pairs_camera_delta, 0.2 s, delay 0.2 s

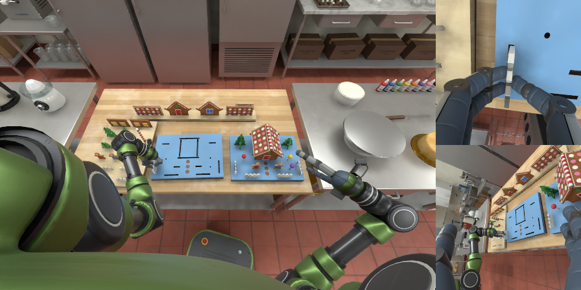R 285 52 582, -57 -45 69, 60 35 72, 126, tips 0 -75 146, 12 74 147, -12 74 147. L -336 103 963, -6 52 85, 100 1 6, 1, tips 0 10 144, 12 -8 146, -12 -8 146. Base. Camera 1795, 0 -51 -86

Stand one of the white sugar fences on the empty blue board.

R: position x=+0 y=+0 z=+0 thumb thumb_x=+0 thumb_y=+0 thumb_z=+0 | L: position x=-2 y=+2 z=+3 grip=-1 thumb thumb_x=+0 thumb_y=-14 thumb_z=-6 index index_x=+0 index_y=+10 index_z=-5 middle middle_x=+0 middle_y=+11 middle_z=-5
